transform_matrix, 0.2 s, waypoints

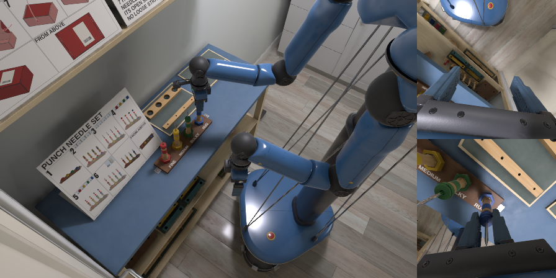R 489 -206 132, 0 0 -100, 24 -97 0, 24. L 354 161 182, 0 0 -100, 0 100 0, 94. Base. Camera 472 628 1143, -2 -55 -84, -100 -1 3
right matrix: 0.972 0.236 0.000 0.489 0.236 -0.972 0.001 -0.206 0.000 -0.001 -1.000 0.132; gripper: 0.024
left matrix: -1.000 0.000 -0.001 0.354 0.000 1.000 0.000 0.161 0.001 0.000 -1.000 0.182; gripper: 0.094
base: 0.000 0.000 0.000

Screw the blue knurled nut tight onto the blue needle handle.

right matrix: 0.972 0.235 0.001 0.489 0.235 -0.972 0.001 -0.206 0.002 -0.001 -1.000 0.132; gripper: 0.034
left matrix: -1.000 0.000 0.000 0.353 0.000 1.000 0.000 0.161 0.000 0.000 -1.000 0.183
